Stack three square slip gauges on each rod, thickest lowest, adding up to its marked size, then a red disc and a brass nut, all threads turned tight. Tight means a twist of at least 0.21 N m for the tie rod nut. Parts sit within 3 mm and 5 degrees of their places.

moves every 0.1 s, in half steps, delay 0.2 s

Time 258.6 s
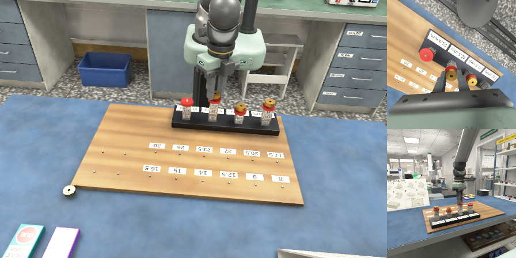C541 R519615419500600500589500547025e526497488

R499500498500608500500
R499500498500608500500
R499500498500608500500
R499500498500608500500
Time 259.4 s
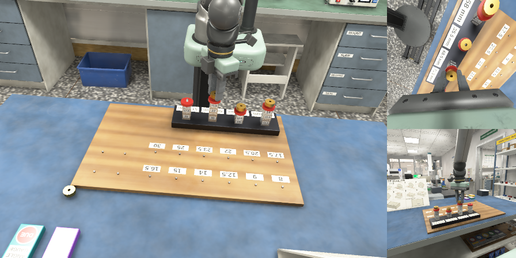C541 R519615419500600500538500408025e539499487

R498500501500608500500e541512495
R498500501500608500500
R498500501501610502500
R498500501501606502500
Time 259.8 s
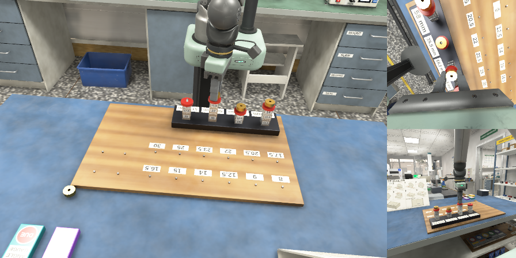C541 R519615419501600500458500409025e546501486

R498500501500590500500
R498500501500568500500
R498500501501538502500
hold
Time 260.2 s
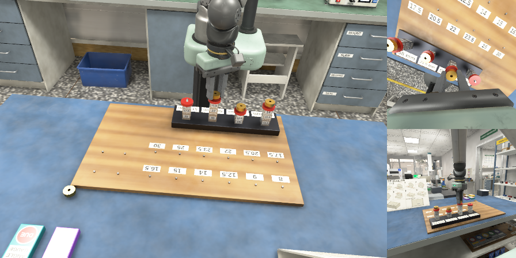C541 R519615419500600500408500461025e554504485

hold
R498500501500496500510
R498500501500488500500
R500500500501466502500
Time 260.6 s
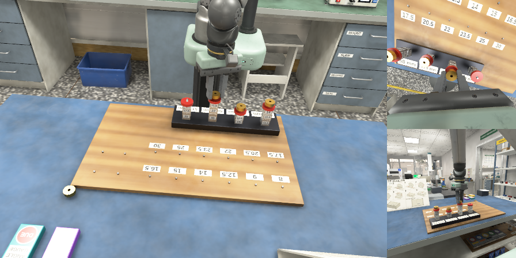C541 R519615419500600500405500470025e556505485

R502500499501444502500
R500500500500420500500
R500500500500400500500
R500500500500392500500
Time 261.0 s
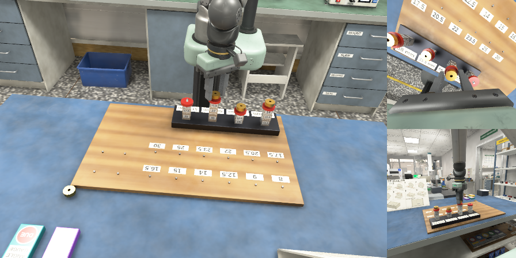C541 R519615419500600500419500441035e553504485

R500500500500392500500
R500500500500392500500
R501500502502392499500
R500500500500394500500
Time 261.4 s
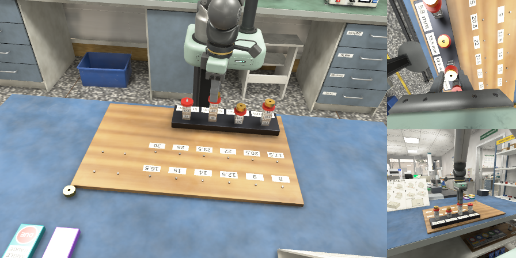C541 R519615419500600500488500401035e545501486

R499500498500392500500
R500498500500392500500
R500500500500392500500
R501500502500392500500e479498503
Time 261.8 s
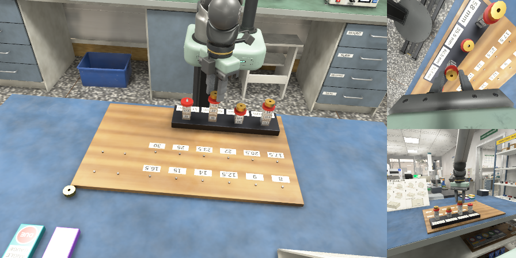C541 R519615419500600500565500424035e537499487

R500500500500392500500
R500500500500392500500
R500500500500392500500
R500500500500392500500
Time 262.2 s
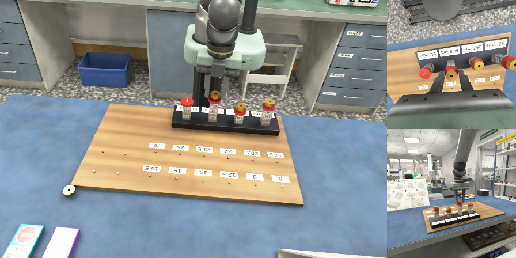C541 R519615419500600500600500496035e532498488

R500500500500394500500
R500500500500392500500
R500500500500392500500
R500500500500392500500
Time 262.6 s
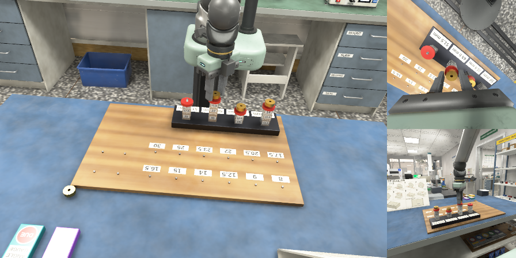C541 R519615419500600500571500571035e526497488

R500500500500392500500
R500500500500392500500
R500500500500392500500
R500500500500392500500
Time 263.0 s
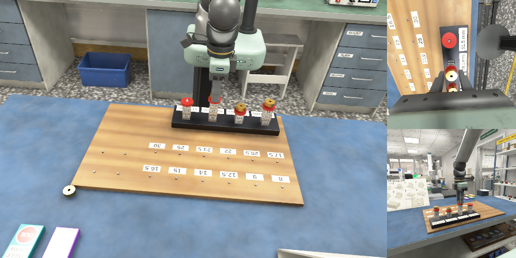C541 R519615419500600500495500600035e520497488

R500500500500396500500e483500501
R500500500500412500500
R500500500500432500500
R500500500499462498500
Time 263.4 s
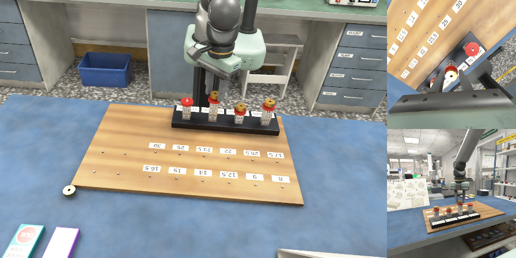C541 R519615419500600500425500566035e515498488

R500500500
hold
hold
R500500500500504500465
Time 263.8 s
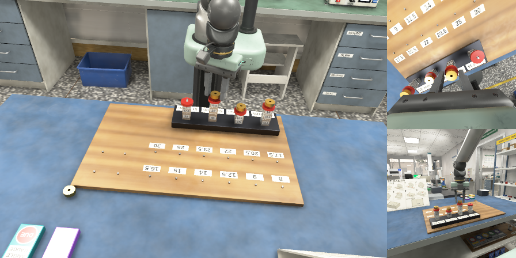C541 R519615419500600500411500546035e513498488

R500500500500512500500
R500500500500532500500
R500500500500556500500
R500500500500580500500
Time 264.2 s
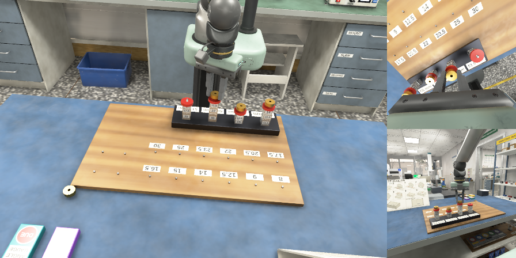C541 R519615419500600500415500553025e513498488

R500500500500598500500
R500500500500608500500
R500500500500608500500
R500500500500608500500
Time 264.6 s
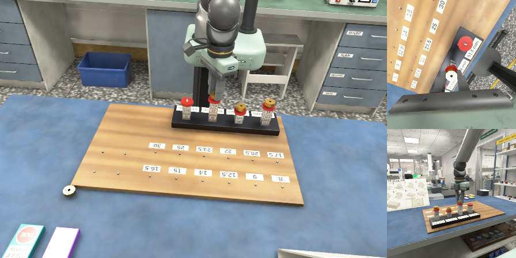C541 R519615419500600500464500593025e517497488

R500500500500608500500
R500500500502608499500
R500500500502608499500
R500500500500608500500
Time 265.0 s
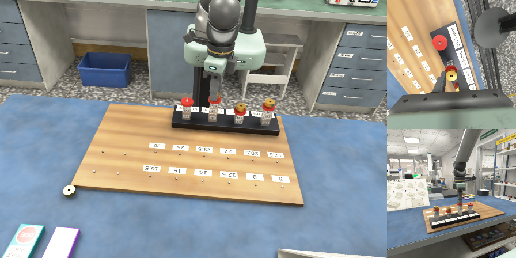C541 R519615419500600499545500589025e522497488

R500500500500608500500e531502497
R500500500500608500500
R500500500500610500500
R500500500500608500500
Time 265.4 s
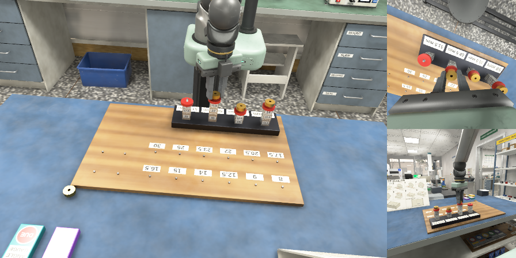C541 R519615419500600500596500528025e528497488

R500500500500608500500
R499500498500608500500
R499500498500608500500
R498500501500608500500
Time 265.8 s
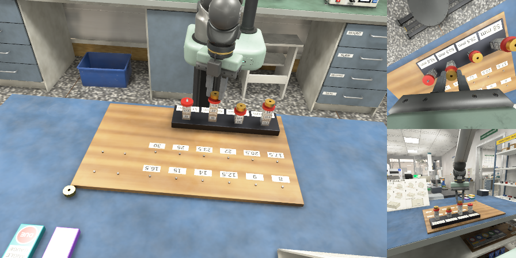C541 R519615419500600500585500447025e534498487

R498500501500608500500
R498500501500608500500e537510495
R498500501500608500500
R498500501500608500500
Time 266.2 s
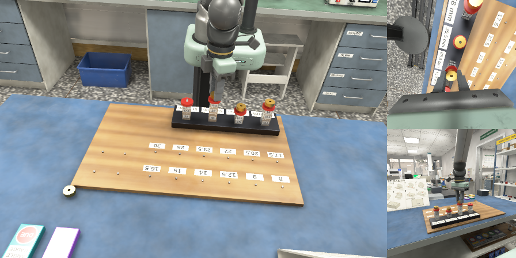C541 R519615419500600500519500402025e540499487

R498500501500608500500
R498500501500608500500
R498500501500606500500
R498500501500590500500
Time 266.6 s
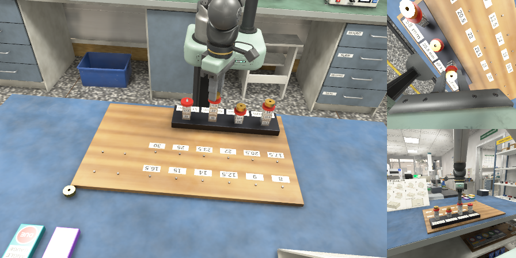C541 R519615419500600500440500420025e548502486

R498500501500568500500
R498500501500538500500
hold
hold
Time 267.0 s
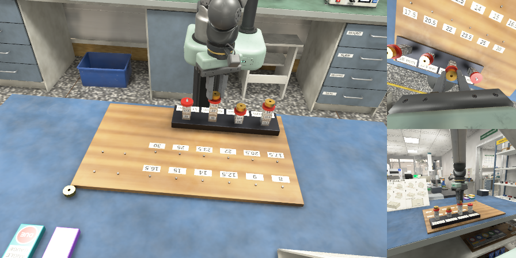C541 R519615419500600500405500468025e555505485

R498500501500496500510
R498500501500488500500
R500500500502466499500
R502500499502442499500
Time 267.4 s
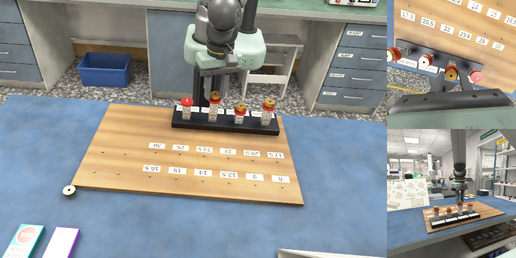C541 R519615419500600500405500469035e555505485

R500500500500418500500
R500500500498402501500
R500500500500394500500
R500500500500392500500e471490504
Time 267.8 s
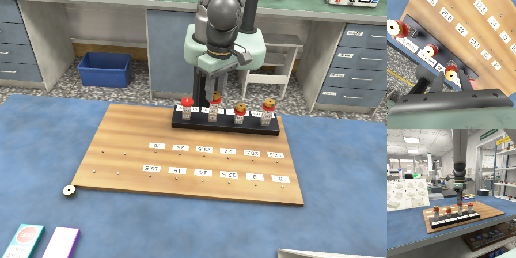C541 R519615419500600500432500427035e551503485

R500500500500392500500
R501500502500392500500
R500500500500392500500
R500500500500392500500
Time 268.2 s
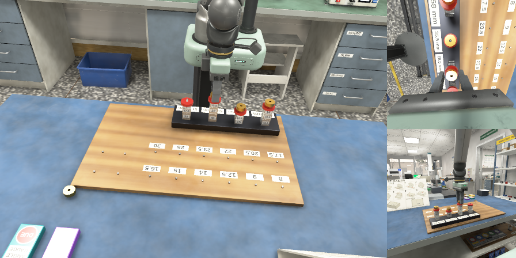C541 R519615419500600500508500400035e543500486

R500500500500392500500
R500500500500392500500
R500500500500392500500
R500500500500392500500
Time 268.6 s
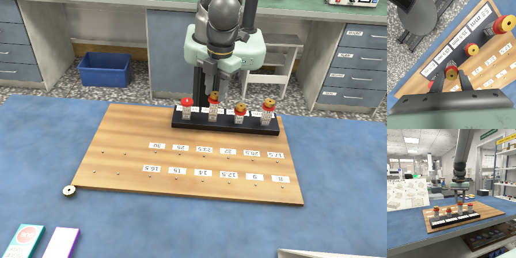C541 R519615419500600500579500439035e536499487

R500500500500392500500
R500500500500392500500
R500500500500392500500
R500500500500392500500
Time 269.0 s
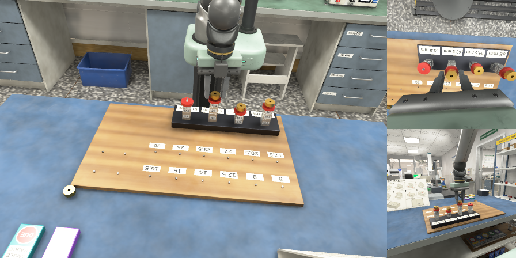C541 R519615419500600500599500517035e530498487

R500500500500392500500
R500500500500392500500
R500500500500392500500e483500501
R500500500500392500500
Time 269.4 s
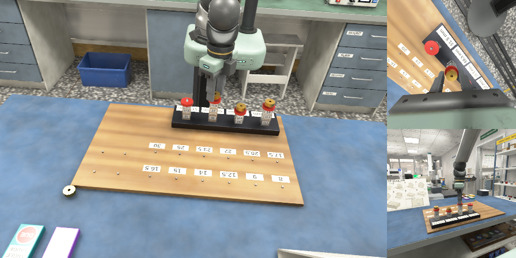C541 R519615419500600500554500584035e524497488

R500500500500394500500
R500500500500394500500
R500500500500392500500
R500500500500394500500
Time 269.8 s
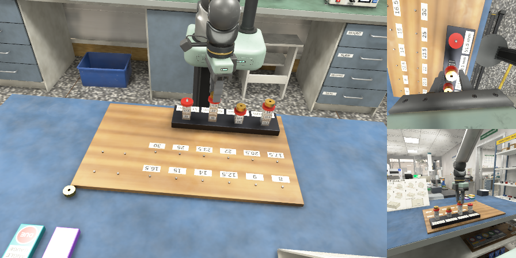C541 R519615419500600500475500597035e519497488

R500500500500410500500
R500500500500432500500
R500500500500462500500
hold
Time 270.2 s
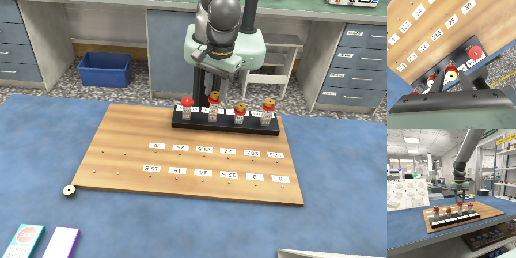C541 R519615419500600500417500556035e514498488

hold
R500500500500504500465
R500500500500512500500
R500500500500534500500
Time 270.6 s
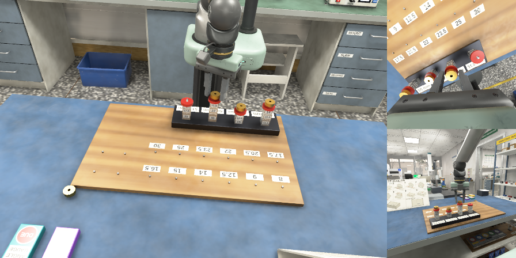C541 R519615419500600500411500546035e512498488

R500500500500556500500
R500500500500580500500
R500500500500600500500
R500500500500608500500
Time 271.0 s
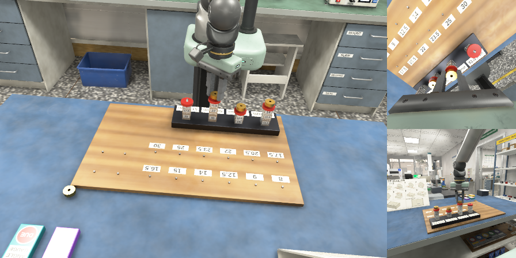C541 R519615419500600500431500572025e514498488

R500500500500608500500
R500500500500608500500
R500500500500608500500e532500499
R500500500500608500500
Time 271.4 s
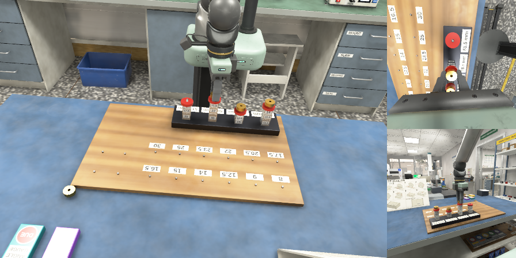C541 R519615419500600500505500600025e519497488

R500500500500608500500
R500500500500608500500
R500500500500608500500
R500500500500608500500
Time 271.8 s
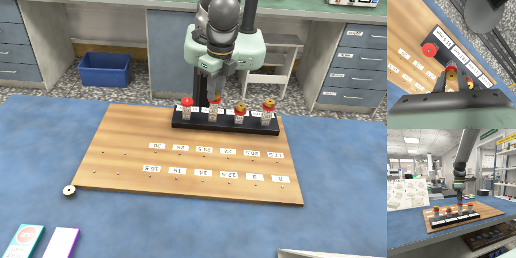C541 R519615419500600500577500564025e525497488

R500500500500608500500
R500500500500608500500
R499500498500608500500
R499500498500608500500
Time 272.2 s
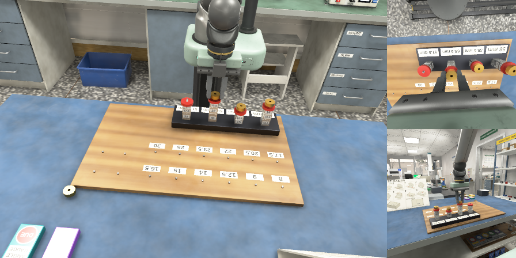C541 R519615419500600500599500486025e531498487

R499500498500608500500
R500500500500608500500e535508496
R498500501500608500500
R498500501500608500500
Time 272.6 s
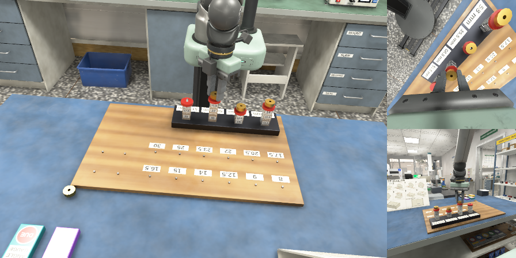C541 R519615419500600500557500418025e537499487

R498500501500608500500
R498500501500608500500
R498500501500608500500
R498500501500608500500
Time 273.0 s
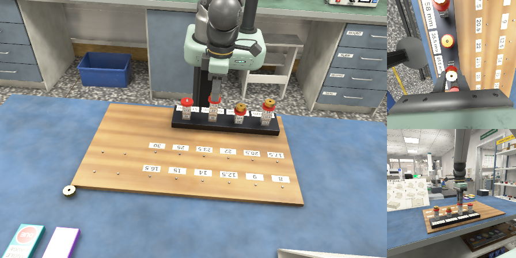C541 R519615419500600500478500403025e544501486

R498500501500606500500
R498500501500590500500
R498500501500568500500e533516495
R498500501500538500500
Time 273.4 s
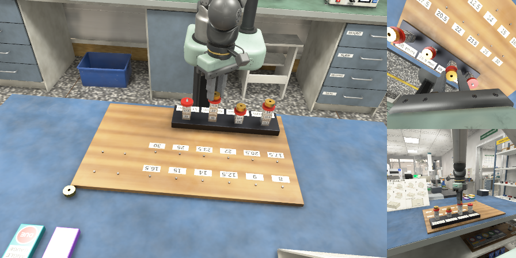C541 R519615419500600500414500448025e552503485

hold
hold
R498500501500496500510
R498500501502490499500
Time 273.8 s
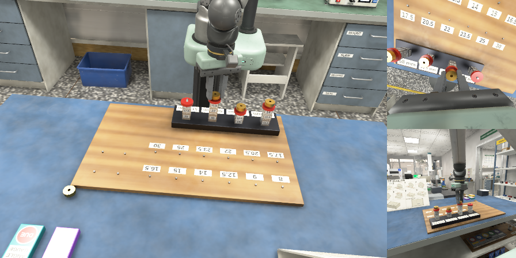C541 R519615419500600500404500470025e556506485

R500500500502476499500
R502500499500460500500
R502500499498434501500
R500500500500410500500
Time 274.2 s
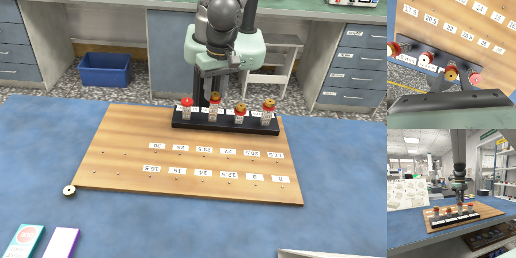C541 R519615419500600500409500458035e555505484

R500500500500398500500
R500500500500396500500
R500500500500396500500
R500500500500398500500
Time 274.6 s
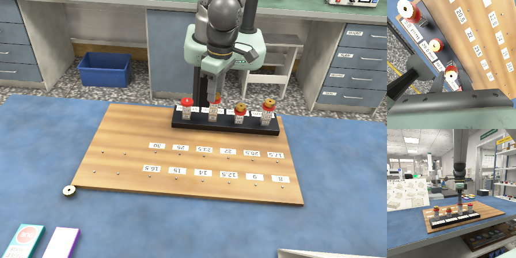C541 R519615419500600500456500410035e548502485

R500500500500398500500
R500500500500396500500
R500500500500396500500
R500498500500396500500
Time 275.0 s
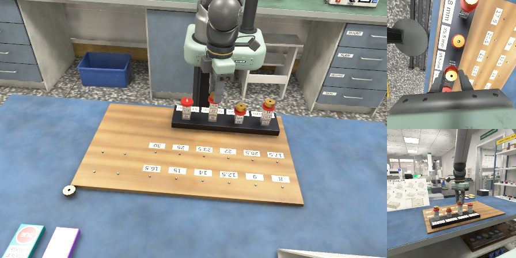C541 R519616419500600500533500406035e541500486

R500500500500398500500
R500500500500398500500
R500500500500396500500
R500500500500396500500
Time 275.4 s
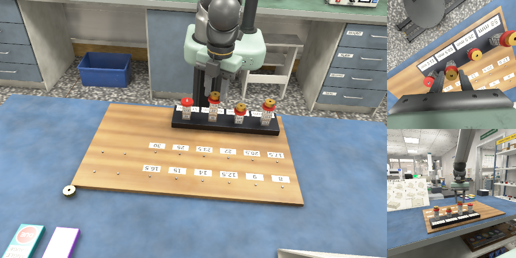C541 R519615419500600500591500458035e534498487

R500500500500396500500e483500501
R500500500500398500500
R500500500500398500500
R498500501500396500500
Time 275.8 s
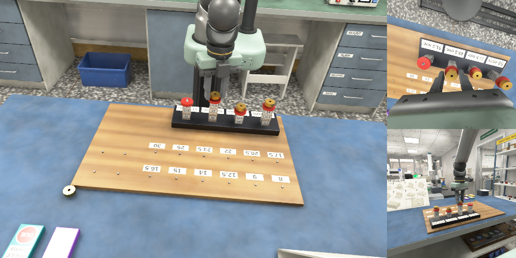C541 R519615419500600500594500535035e529498487

R500500500500396500500
R500500500500396500500
R500500500500398500500
R500500500500402500500
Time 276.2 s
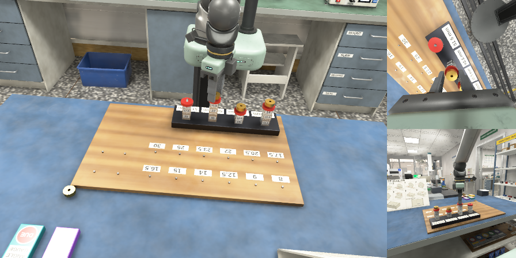C541 R519615419500600500541500591035e523497488

R500500500500422500500
R500500500500450500500
R500500500500476500500
R500500500
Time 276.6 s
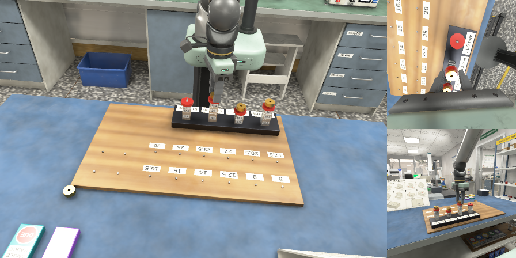C541 R519615419500600500477500597035e518498488

hold
hold
R500500500498500501465
hold
R500500500500500500500
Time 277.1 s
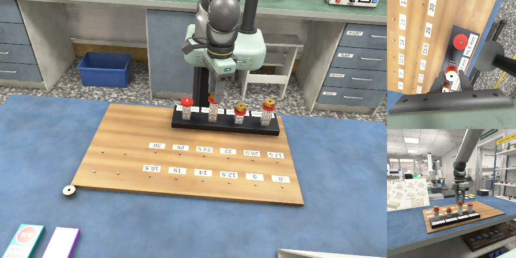C541 R519615419500600500470500596035e518498488

hold
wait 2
R500500500500520500500
R500500500500546500500
R500500500500574500500
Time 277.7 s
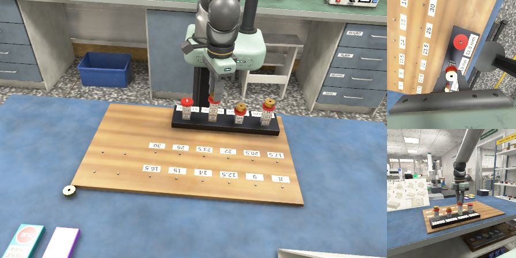C541 R519615419500600500472500596025e518498488

R500500500500596500500
R500500500500606500500
R500500500500610500500
R500500500500610500500
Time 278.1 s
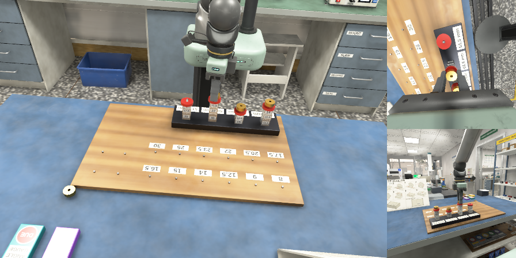C541 R519615419500600500532500595025e521497488

R500500500500608500500e531502497
R499500498500608500500
R499500498500608500500
R499500498500610500500
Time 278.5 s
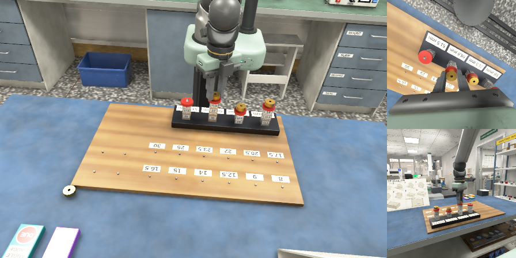C541 R519615420500600500592500539025e527498488

R499500498500610500500
R499500498500608500500
R499500498500608500500
R499500498500610500500
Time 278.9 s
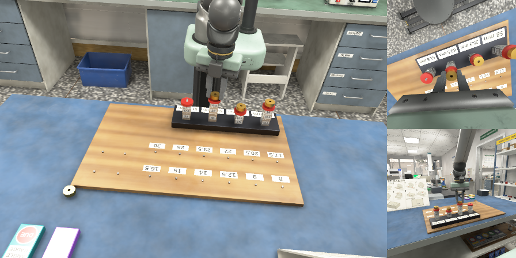C541 R519615420500600500591500458025e533498487

R497500499498610501500
R497500499498608501500
R497500499500604500500e537510495
R497500499500584500500
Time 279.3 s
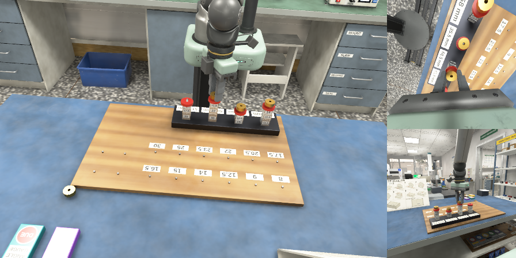C541 R519616419500600500530500405025e539499487

R498500501501560502500
R500500500500532500500
R500500500500512500500
hold
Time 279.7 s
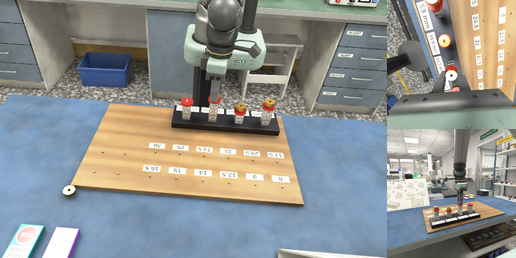C541 R519615419500600500476500403027e545501486

hold
R500500500500500500515
hold
hold
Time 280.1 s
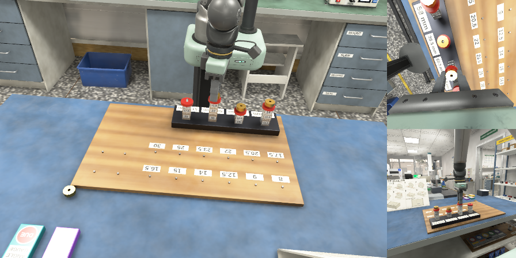C541 R519615419500600500474500403031e545501486

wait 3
R500500500500502500460
R500500500500508500460
R500500500500526500460
R500500500500544500500
